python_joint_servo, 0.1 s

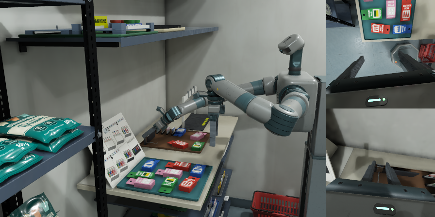R joints 77 6 -92 56 -149 58 76, 923 -29 75, 77 -8 -63, -10 -100 0, 38. L joints 103 79 -83 120 102 -106 43, 443 460 267, 0 0 -100, 0 -100 0, 128. Torso joints 747. Base. Camera 333 1854 788, 23 -94 -26, -97 -24 -2
right.servo_j([1.342, 0.100, -1.600, 0.978, -2.602, 1.019, 1.322])
right.gripper.move(0.038)
left.servo_j([1.796, 1.378, -1.450, 2.094, 1.782, -1.842, 0.749])
left.gripper.move(0.128)
torso.move(0.747)
base.move(0.000, 0.000, 0.000)

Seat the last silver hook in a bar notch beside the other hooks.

right.servo_j([1.340, 0.101, -1.601, 0.979, -2.611, 1.014, 1.330])
right.gripper.move(0.034)
